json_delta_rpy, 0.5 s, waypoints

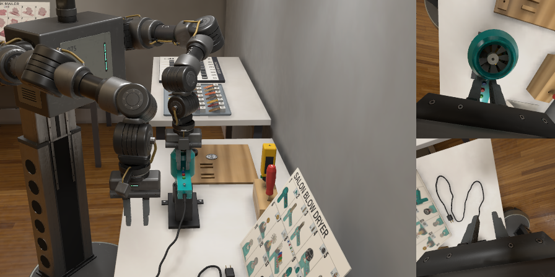R 669 -366 251, 0 0 -100, -78 -62 0, 29. L 512 20 176, 0 0 -100, 78 62 0, 17. Base. Camera 1314 -1043 900, -50 75 -43, 82 56 2

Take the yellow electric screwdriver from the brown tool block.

{"right": {"position": {"x": -0.1, "y": -0.1, "z": -0.3}}, "left": {"position": {"x": 1.3, "y": 1.1, "z": 28.4}, "grip": 0.17}}
